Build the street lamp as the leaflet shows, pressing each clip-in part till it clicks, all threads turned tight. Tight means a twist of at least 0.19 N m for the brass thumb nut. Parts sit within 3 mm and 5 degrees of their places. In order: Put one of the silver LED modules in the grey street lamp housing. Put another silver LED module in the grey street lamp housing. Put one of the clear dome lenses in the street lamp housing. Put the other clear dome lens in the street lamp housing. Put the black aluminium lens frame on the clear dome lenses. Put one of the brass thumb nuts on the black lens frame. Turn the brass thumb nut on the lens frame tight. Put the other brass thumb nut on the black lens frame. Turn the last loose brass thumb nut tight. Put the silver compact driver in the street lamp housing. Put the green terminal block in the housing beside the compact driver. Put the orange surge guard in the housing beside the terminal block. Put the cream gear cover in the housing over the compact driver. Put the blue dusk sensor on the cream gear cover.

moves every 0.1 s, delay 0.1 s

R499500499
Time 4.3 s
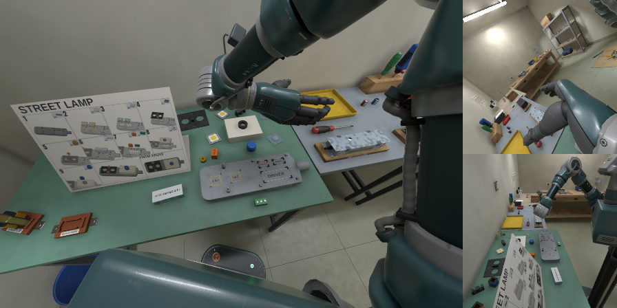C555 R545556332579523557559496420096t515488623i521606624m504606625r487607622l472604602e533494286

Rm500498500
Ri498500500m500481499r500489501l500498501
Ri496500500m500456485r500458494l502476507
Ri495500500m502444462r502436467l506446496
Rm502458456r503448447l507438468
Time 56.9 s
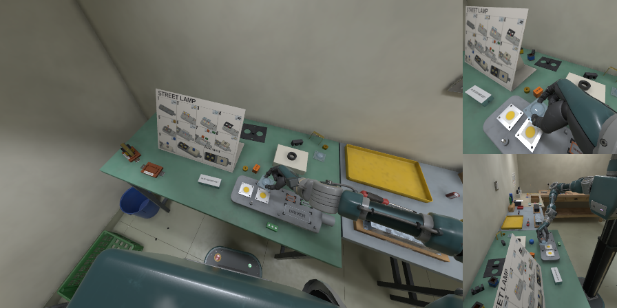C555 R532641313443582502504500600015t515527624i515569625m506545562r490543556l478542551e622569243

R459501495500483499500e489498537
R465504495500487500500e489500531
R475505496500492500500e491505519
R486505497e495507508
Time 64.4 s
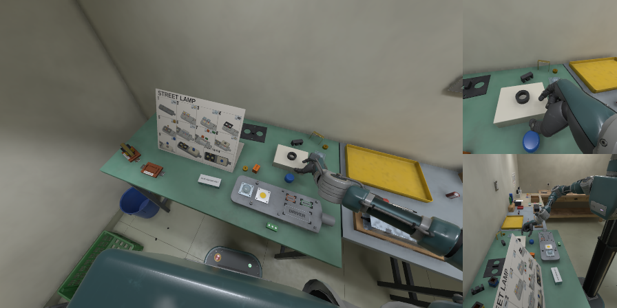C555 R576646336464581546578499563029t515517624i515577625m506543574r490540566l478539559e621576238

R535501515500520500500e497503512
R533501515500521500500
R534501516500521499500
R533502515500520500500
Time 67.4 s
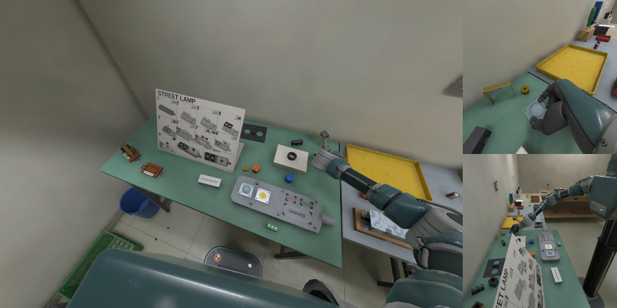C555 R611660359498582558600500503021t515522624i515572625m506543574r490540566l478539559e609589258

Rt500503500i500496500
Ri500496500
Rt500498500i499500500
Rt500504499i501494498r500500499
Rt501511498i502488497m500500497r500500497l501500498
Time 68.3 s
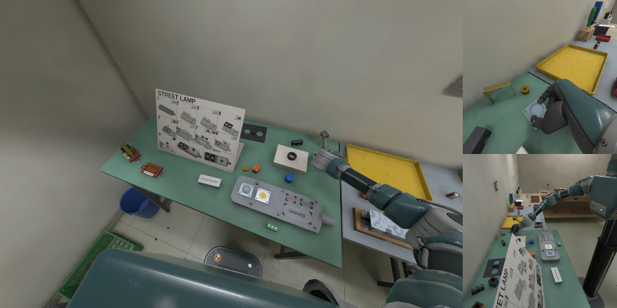C555 R611660359498582558600500503016t515525624i515567625m507543571r490540563l479540557e609589258

Rm500500497r500500497l500500498
Rm500500497r500500497l500500498
R498494499
R495484497m500500497r500501498l500501498
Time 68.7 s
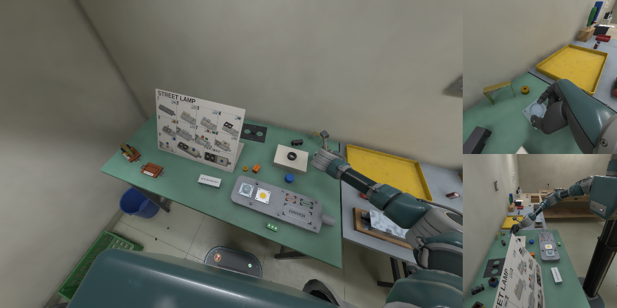C555 R611660359498582558600500503015t515525624i516567625m507543567r490540559l479540554e609589258

R490475493500495500500
R483472488500488500500e516481483
R478473484500482500500m500501498r499501499l500501498
R473477481500480500500
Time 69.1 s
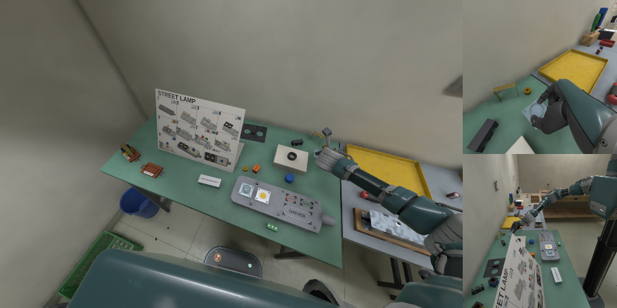C555 R606651356492582557599500514016t515525624i516567625m507543564r491541558l479541552e613585254

R471481480500479500500
R469484479500479500500t502516496m500501499r500501499
R469486479500479500500
R468488479500480500500
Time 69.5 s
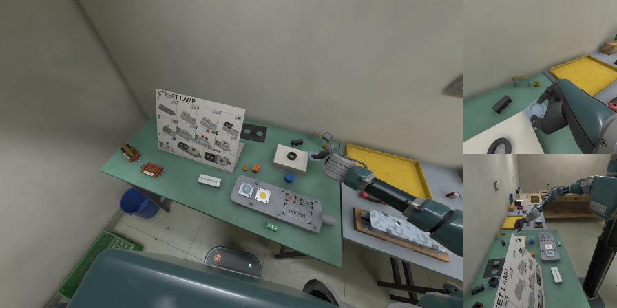C555 R594644348477582553591500541016t515525624i516567625m507545563r490542556l478541551e619578244

R469490479500480500500
R468491478500480500500
R468492478500479500500
R467493478500479501500
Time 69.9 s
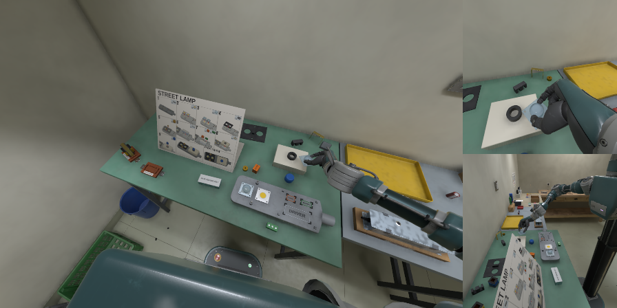C555 R582640339463582544577500564016t516525624i516567625m507545562r490542556l478541551e622573237

R467494479500480501500
R467494479500480500500e503489491
R467495479500480500500e503488493
R467496478500479500500
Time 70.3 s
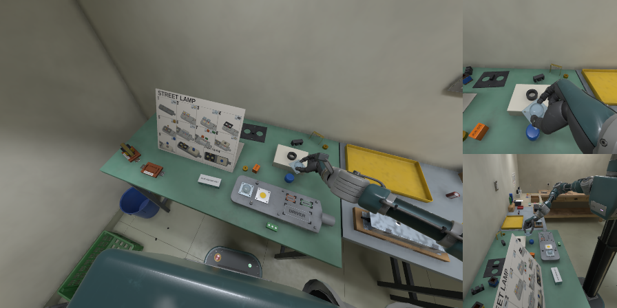C555 R568638330452582532556500583016t516525624i516567625m507545562r490542556l478541551e623569232

R466497478500480500500
R467498478500480500500
R466499479500480501500
R466499479500479501500
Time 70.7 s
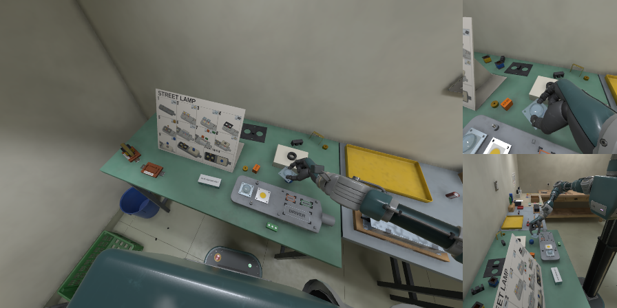C555 R555637321445582518530500595016t516525624i516567625m507545562r490542556l478541551e624567231

R465501479500479500500
R465503479500480500500
R466506479500480500500
R467508480500480500500
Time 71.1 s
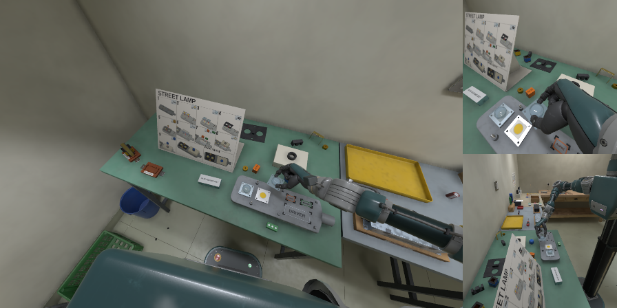C555 R542638312442581502503500600016t516525624i516567625m507545562r490542556l478541551e624566233

R473510483500484500500
R481512488500490500500
R489511492
hold
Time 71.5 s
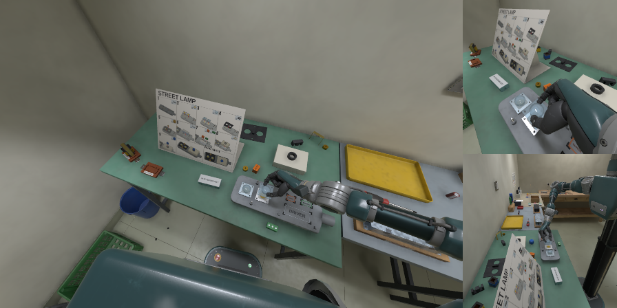C555 R533642306442581490483500599016t516525624i516567625m507545562r490542556l478541551e623567239

hold
hold
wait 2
Rt503516496r500501499
hold
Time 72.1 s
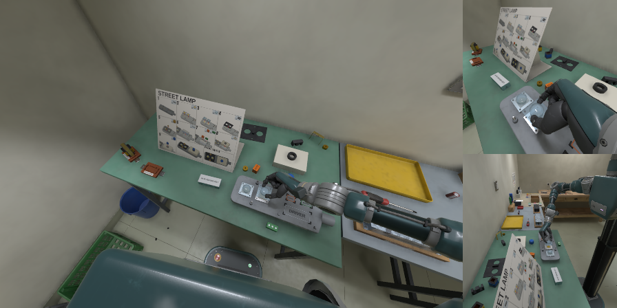C555 R533643305442581490483500599016t516525624i516567625m507545562r490542556l478541551e622568239

hold
hold
R498501499
R498504499
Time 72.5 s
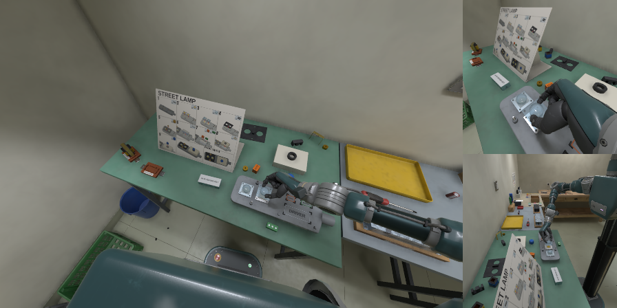C555 R533643305442581490483500599016t517525624i516567625m507545562r490543556l478541551e622568239

R498506499
R498506499
R498506498
R498506498501500499500
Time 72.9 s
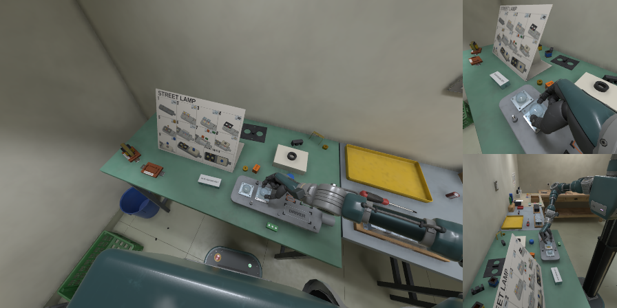C555 R532645305442581490483500599016t517525624i516567625m507545562r490543556l478541551e622570240

R499506499
R498506499
R498506499
R498506499
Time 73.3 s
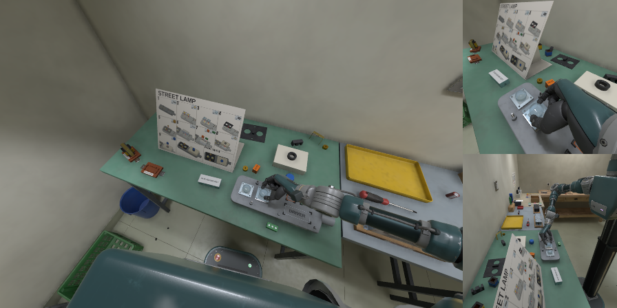C555 R532647305443582491483499599016t517525624i516567625m507545562r490543556l478541551e622572240

R499504499
R499503499
R499503499
R499503499
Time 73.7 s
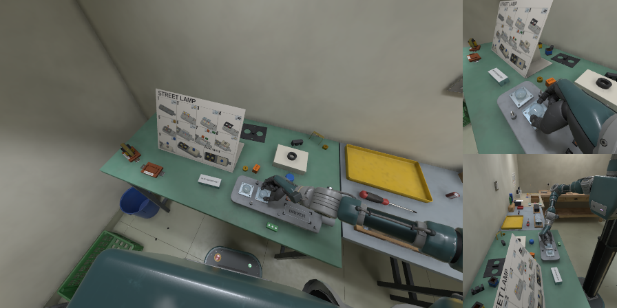C555 R532649305443582491483499599016t517525624i516567625m507545562r490543556l478541551e621573240

R499502499
R499502499
R498503499
R498503499
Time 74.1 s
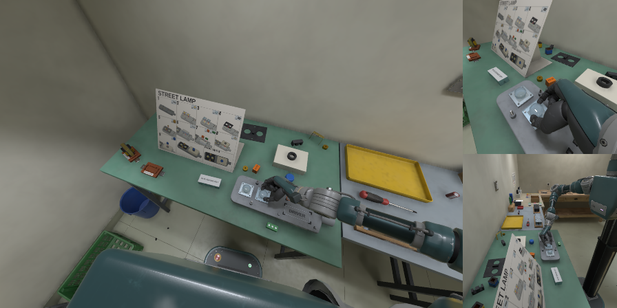C555 R532650305443582491483499599016t517525624i516567625m507545562r490543556l478541551e621574240

R498503499t500516496
R498503499
R499500499
hold
hold
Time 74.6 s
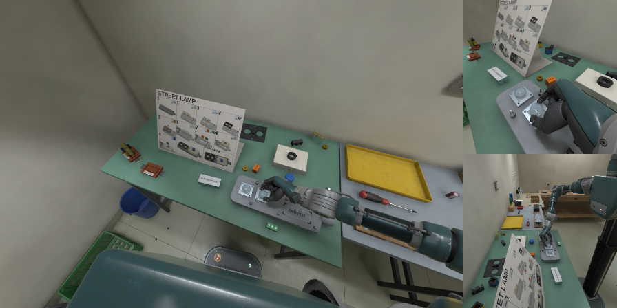C555 R532651305443581491483499599016t516525624i516567625m507545562r490543556l478541551e621574240

R498500499
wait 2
Rt501513497i501487497
Rt500506499i500495499
Rt500499500i500501500
Rt500499500
Rt500498500i500501500
Rt500498500i500502500
Rt500496500i500505500m500500501r500500501
Rt500495500i500506500m500499505r500499502l501498503
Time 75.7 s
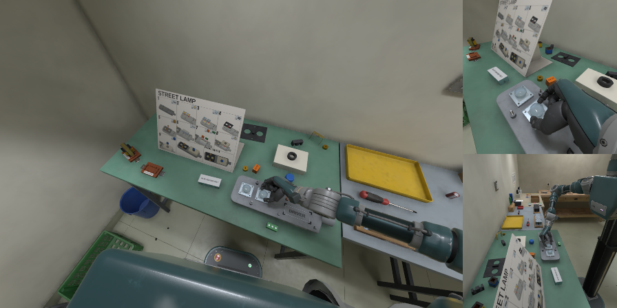C555 R532651305443582491483499599021t516522624i515570625m507545562r490543556l478541551e621574240

Rt500496500m500499506r500498506l500498505
Rm500500506r500499504l500499504
Ri500501500m500500506r500499506l500499506
Rm500500505r500499505
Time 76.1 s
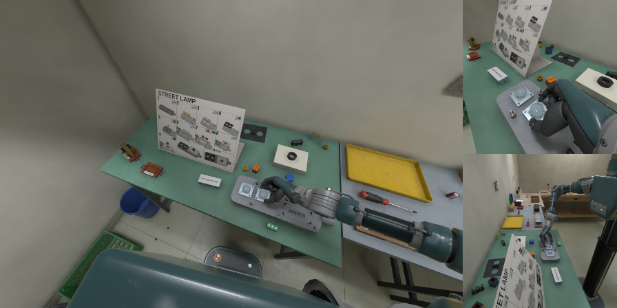C555 R532651305443582491483499599027t516518624i515575625m507544569r490541561l478540555e621574240

Rm500499504
hold
Rr500500501
hold
R500496500t499496500i500505500
R502488503
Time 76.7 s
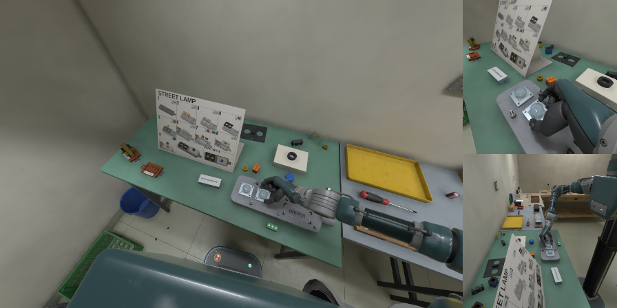C555 R532651305443582491483499599027t516518624i515575625m507543574r490540566l478539559e621574240

R504479510500502499500
R506472523500504499500
R507471535500505498500
R507474546501506497500
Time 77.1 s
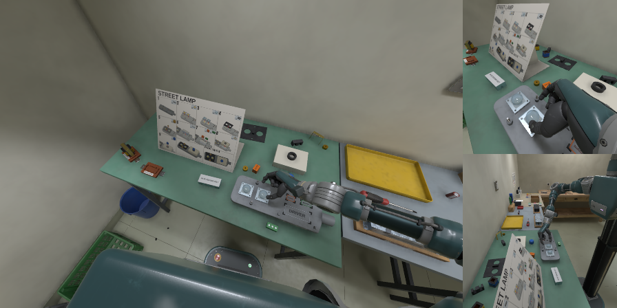C555 R534644310443582492486499599033t515514624i515580625m507543574r490540566l478539559e622570241

R505480551500507497500
R504486553500507497500e491493534
R504490555500507497500
R503493555501507497500
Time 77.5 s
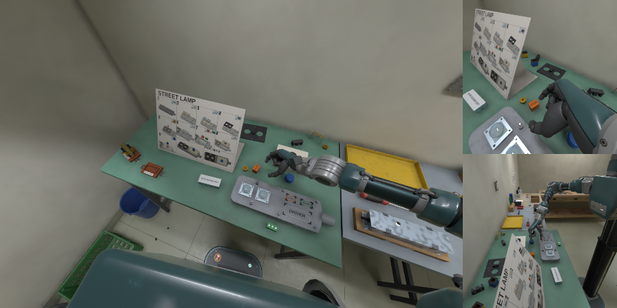C555 R537636329446584497495500600033t515514624i515580625m507543574r490540566l478539559e620566252

R502496555500507497500
R502498555500507497500
R501500555500507496500e478498538
R500503554501507496500e475499538
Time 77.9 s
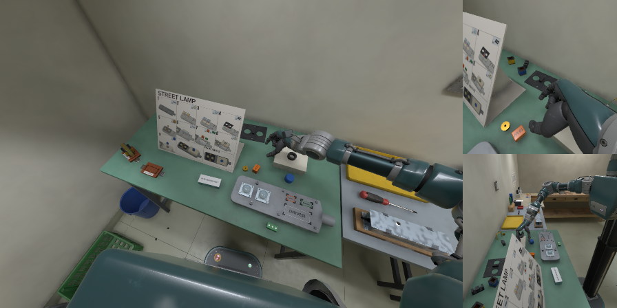C555 R539634352449586502504500600033t515514624i515580625m507543574r490540566l478539559e613565267

R499505554501507496500
R499508554500508497500
R498511554500508497500
R497515552500507497500
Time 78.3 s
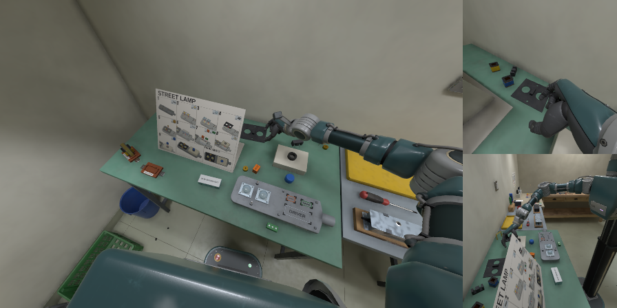C555 R539636374454588506513500599033t515514624i515580625m507543574r490540566l478539559e602566282

R495519548500507497500e456512532
R494523539500506497500
R493523528500505497500
R494521515
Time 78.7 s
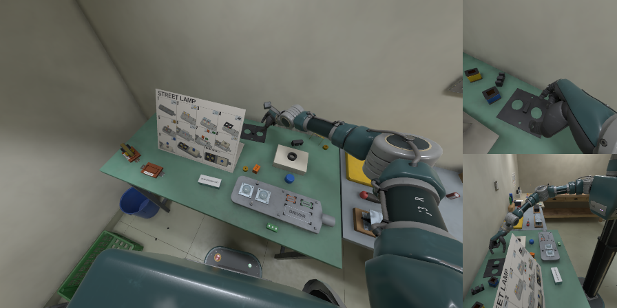C555 R538644394457590509522500598033t515514624i515580625m507543574r490540566l478539559e585570294

R495516507500502499500
hold
hold
hold
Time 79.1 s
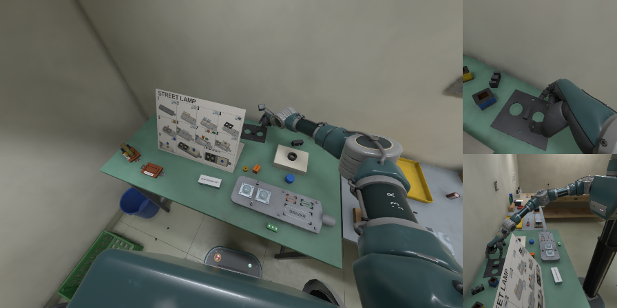C555 R536650399459591510525501597033t515514624i515580625m507543574r490540566l478539559e577575298

hold
hold
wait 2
R498499497
hold
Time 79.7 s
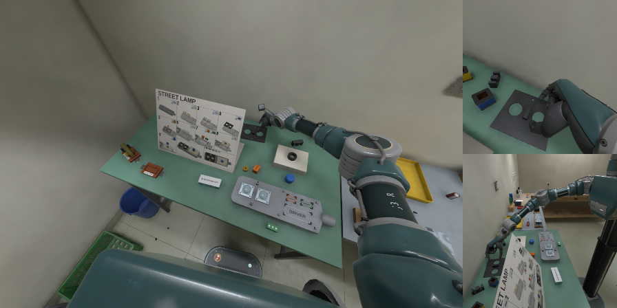C555 R536650399459591510525500597033t515514624i515580625m507543574r490540566l478539559e577575298

hold
hold
R494506499
R490513500
R487520500
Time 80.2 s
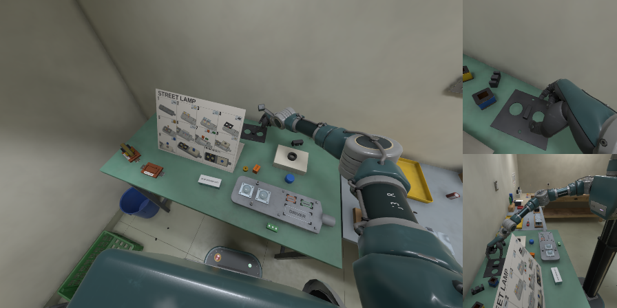C555 R536651399459591510525500597033t515514624i515580625m507543574r490540566l478539559e577576298

R488520501
R490517500
R492513499
R496506499
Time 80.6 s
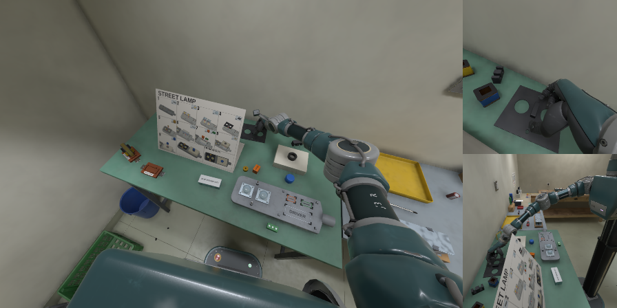C555 R531659399459591510525501597033t515514624i515580625m507543574r490540566l478539559e570581299

R497502498
hold
Rt500504500i500497500
R499499498t500506500i500495500
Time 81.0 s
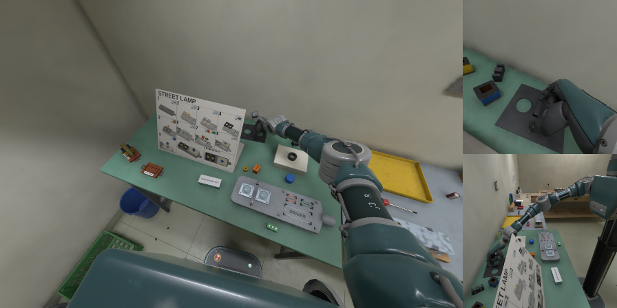C555 R531661400459591510525500597033t515514624i515580625m507543574r490540566l478539559e569583299

hold
Rt500504500i500495500
Rt500503500i500495500
hold
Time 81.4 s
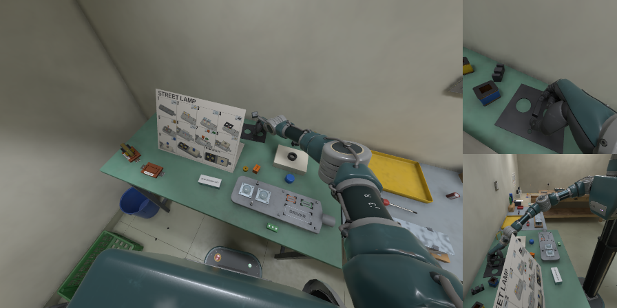C555 R531661400459591510525500597024t515520624i515574625m507543574r490540566l478539559e568583299

Rt500503500i500501500
Rt500503500i500502500
Rt500503500
Rt500503500
Rt500503500
Rt500501500i500497500
Rt501506499i501492499m500500499r500500499l501501499
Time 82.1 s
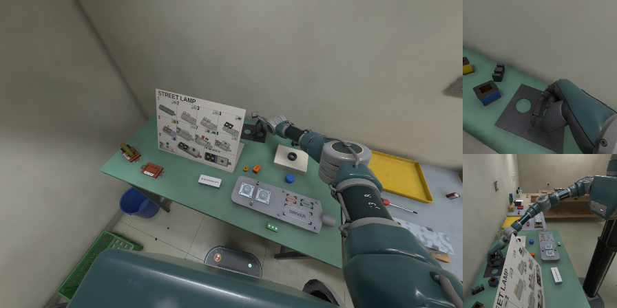C555 R531661400459591510525500597020t515524624i515575625m507543574r490540566l478539559e568583299

Rt501512497i502486497m500500497r500500497l501501497
Rt501516496i502484496
Rt501515496m500500497r500500497
Rt501516496i501484497m500500497r500500497l500500498
Rm500500497l500500498
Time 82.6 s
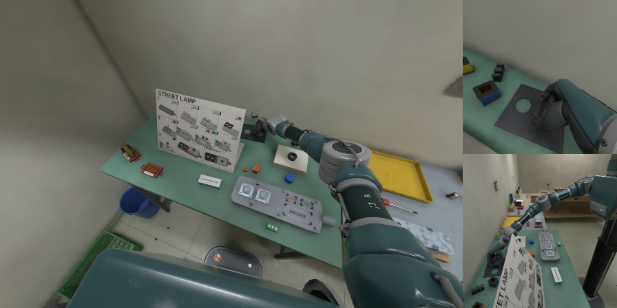C555 R531661400459591510525500597017t515526624i516572625m507543570r490540562l479540556e568583299

Rm500500497r500500497l500500498
Ri502484496m500500497r500500497l500501498
R499494496
R501485493m500500497r500501498l500501498e514487500
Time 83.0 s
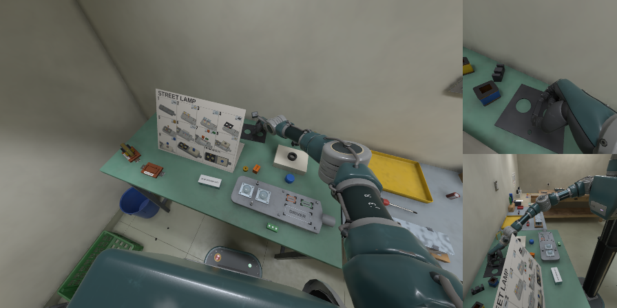C555 R531661400459591510525500597017t515526624i515571625m507543566r490540559l479540553e568583299

R504474484
R508468472501501500500
R511468460m500501498r499501499l500501499
R512471452500501500500
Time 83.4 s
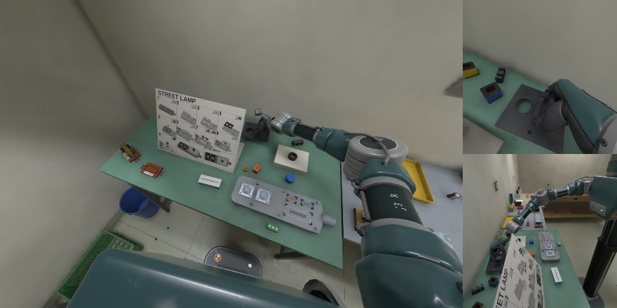C555 R533651392459591512526499597017t515526624i515571625m507544564r491541557l478541552e580575296

R510475448499501501500
R508478446499502501500m500501500r500501499
R506482445e536493465
R503485444500501500500e531493466
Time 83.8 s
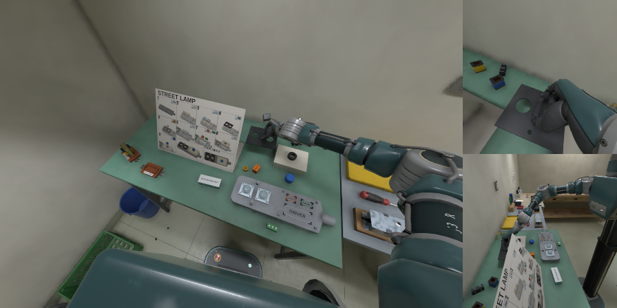C555 R538641372459590513528499596018t515526624i515571625m507545563r490542556l478542551e599570284

R499487443500501500500
R495489442499501500500
R492491442499501500500
R489493443499501500500e515501473
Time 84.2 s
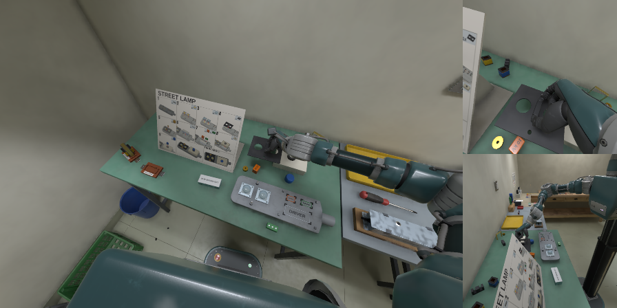C555 R538636350459590514530499595018t515526624i515571625m507545563r490542556l478542551e610569270

R486497443499501500500e511503477
R483499444499501500500e507506481
R480502445499502500500e505511484
R478504446e501514488
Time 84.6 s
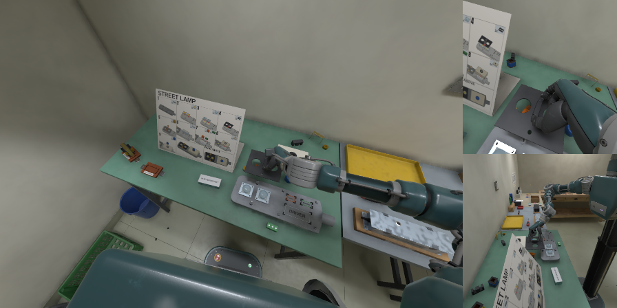C555 R534635331460590514532499595018t515526624i515571625m507545563r490542556l478542551e615571260

R478508451500501500500e498517492
R480512458500501500500e496519495
R484515470e495518498
R489516481e496514498
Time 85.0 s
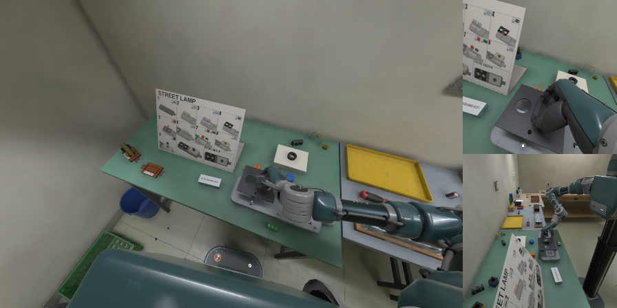C555 R525638310460590515535499594018t515526624i515571625m507545563r490542556l478542551e615578257

R494513491
hold
hold
hold
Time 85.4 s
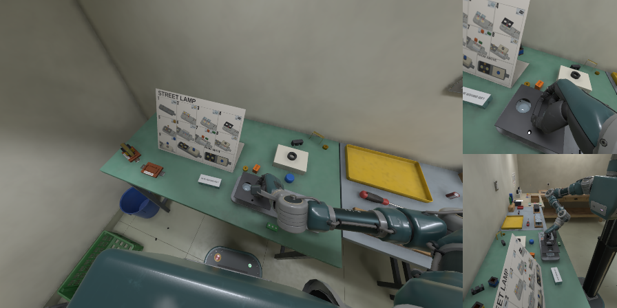C555 R524642307460590515534500594018t515526624i515571625m507545563r490542556l478542551e613582257

hold
R499499499
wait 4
R500500500
hold
hold
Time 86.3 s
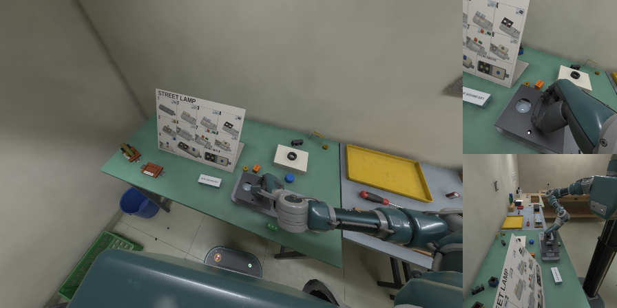C555 R524642307460590515534500594018t515526624i515571625m507545563r490542556l478542551e613582257

hold
R498501499
R498503500
R498505500
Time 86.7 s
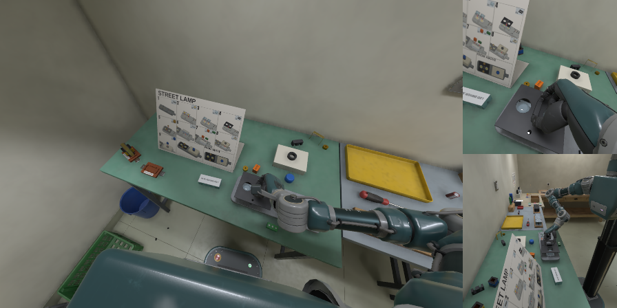C555 R524643307460590515534500594018t515526624i515571625m507545563r490542556l478542551e613582257

R499505500
R499504499
R499503499
R499502500
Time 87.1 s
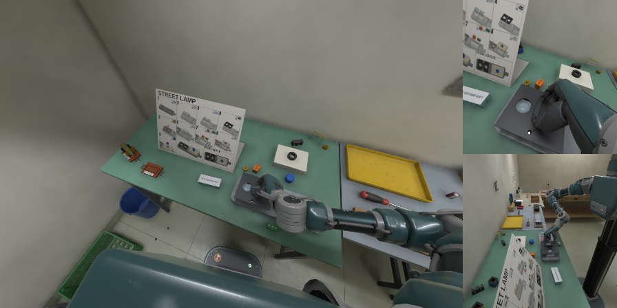C555 R524645307460590515534500594018t515526624i515571625m507545563r490542556l478542551e613583257

R499502500
R499503500
R499503499
R499503499
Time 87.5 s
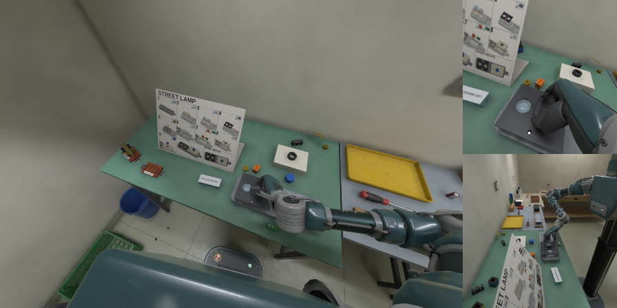C555 R524646308460590515534500594018t515526624i515571625m507545563r490542556l478542551e613584257

R499502499
R499503499
R499503499
R498503499
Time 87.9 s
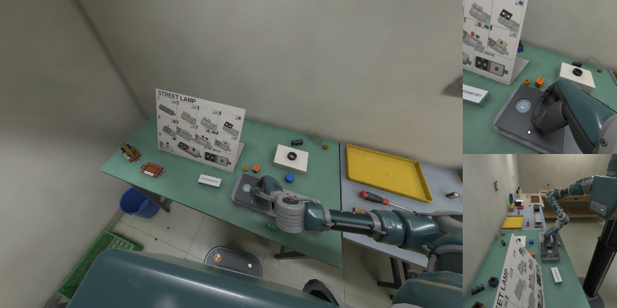C555 R524648307460590515534500594018t515526624i515571625m507545563r490542556l478542551e612585257

R498502499
R499502499
R499503499
R499503500
